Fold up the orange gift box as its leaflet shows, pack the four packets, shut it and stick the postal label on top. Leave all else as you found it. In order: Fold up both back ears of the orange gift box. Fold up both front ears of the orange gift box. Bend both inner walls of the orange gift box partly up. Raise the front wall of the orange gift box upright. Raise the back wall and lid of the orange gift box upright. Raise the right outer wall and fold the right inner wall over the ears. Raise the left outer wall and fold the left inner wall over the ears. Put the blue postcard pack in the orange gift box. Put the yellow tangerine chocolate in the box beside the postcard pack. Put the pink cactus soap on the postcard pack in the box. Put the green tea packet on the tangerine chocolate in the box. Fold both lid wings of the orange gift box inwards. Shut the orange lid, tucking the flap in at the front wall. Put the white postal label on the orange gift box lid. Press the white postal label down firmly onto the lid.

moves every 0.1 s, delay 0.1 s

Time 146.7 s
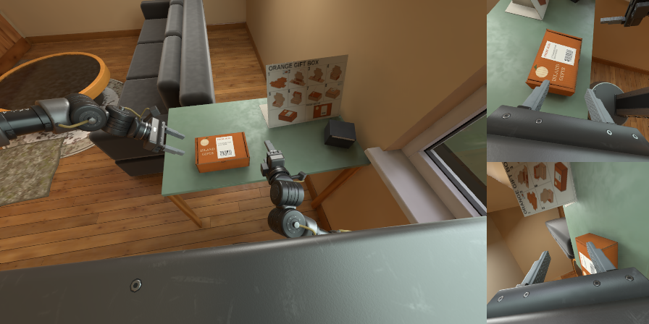C558 R525634347484534593506594466070e584639258 L442631351570571512517500401068e368554294 E494558

L481493496
hold
L499500501
L501500501500500500500
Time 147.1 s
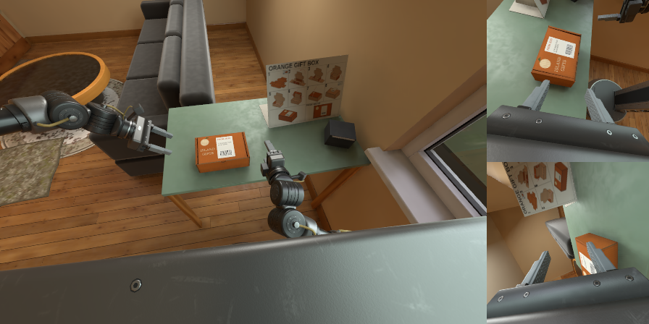C558 R525634347484534593506594466070e584639258 L435629350570571511516500401068e363551288 E494558

L500500500
hold
hold
hold
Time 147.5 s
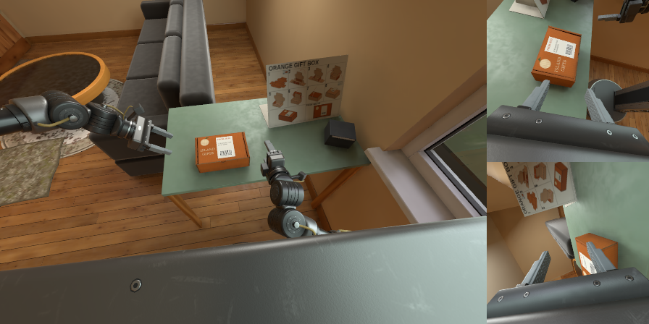C558 R525634347484534593506594466070e584639258 L435629350570570511516500401068e363551288 E494558

hold
hold
hold
hold
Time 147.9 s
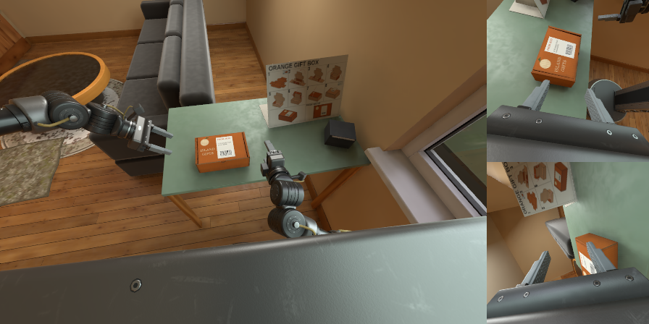C558 R525634347484534593506594466070e584639258 L435629350570571511516500401068e363551288 E494558

hold
hold
hold
hold
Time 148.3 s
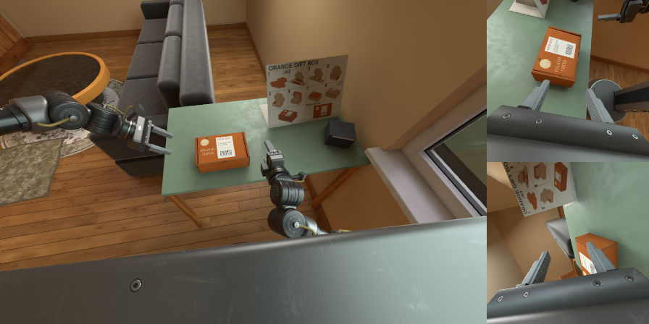C558 R525634347484534593506594466070e584639258 L435629350570571511516500401068e363551288 E494558

done
